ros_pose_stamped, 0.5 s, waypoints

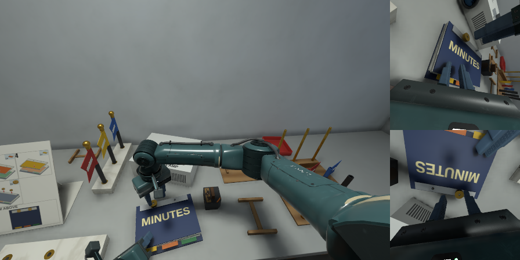R 478 -31 88, 1 1 -100, -30 95 1, 42. L 376 26 50, 68 -46 -57, -5 -81 59, 19. Base. Head -22 34. Camera 111 -32 604, 77 -31 -56, -37 -93 0
right_pose: {position: {x: 0.4780, y: -0.0310, z: 0.0883}, orientation: {x: -0.154, y: 0.988, z: 0.004, w: 0.004}}
right_gripper: {position: 0.0416}
left_pose: {position: {x: 0.3763, y: 0.0259, z: 0.0501}, orientation: {x: 0.882, y: 0.089, z: 0.354, w: 0.297}}
left_gripper: {position: 0.0192}
base: {forward: 0.0000, left: 0.0000, turn_left: 0.000}
head: {pan: -0.378, tilt: 0.593}

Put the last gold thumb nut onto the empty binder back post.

right_pose: {position: {x: 0.4135, y: -0.1218, z: 0.1164}, orientation: {x: -0.154, y: 0.988, z: 0.004, w: 0.003}}
left_pose: {position: {x: 0.3760, y: 0.0276, z: 0.0457}, orientation: {x: 0.885, y: 0.091, z: 0.350, w: 0.293}}
left_gripper: {position: 0.0206}
